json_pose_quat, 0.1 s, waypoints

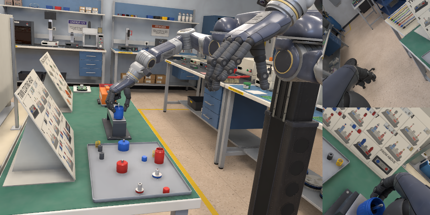R 478 -318 976, -1 0 -100, 99 12 -1, 33, tips 15 23 124, 24 70 125, 6 71 125, -10 42 56, -22 42 51. L 362 380 1226, 0 0 -100, -100 0 0, 96, tips 15 12 123, 21 -106 124, 4 -106 125, -13 -107 122, -28 -104 102. Base. Camera 663 867 1314, -29 -92 -26, -96 28 8
{"right": {"position": [0.478, -0.318, 0.976], "rotation": [0.003, -0.662, -0.749, 0.001], "gripper": 0.033, "thumb": [0.015, 0.023, 0.124], "index": [0.024, 0.070, 0.125], "middle": [0.006, 0.071, 0.125], "ring": [-0.010, 0.042, 0.056], "little": [-0.022, 0.042, 0.051]}, "left": {"position": [0.362, 0.380, 1.226], "rotation": [0.001, 0.706, -0.709, -0.002], "gripper": 0.096, "thumb": [0.015, 0.012, 0.123], "index": [0.021, -0.106, 0.124], "middle": [0.004, -0.106, 0.125], "ring": [-0.013, -0.107, 0.122], "little": [-0.028, -0.104, 0.102]}, "base": [0.000, 0.000, 0.000]}

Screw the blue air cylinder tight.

{"right": {"position": [0.478, -0.318, 0.975], "rotation": [0.003, -0.774, -0.633, 0.001], "gripper": 0.019, "thumb": [0.017, 0.036, 0.121], "index": [0.023, 0.064, 0.124], "middle": [0.006, 0.064, 0.123], "ring": [-0.010, 0.044, 0.056], "little": [-0.021, 0.042, 0.051]}, "left": {"position": [0.361, 0.380, 1.226], "rotation": [-0.002, 0.704, -0.710, -0.002]}, "base": [0.001, -0.001, 0.000]}
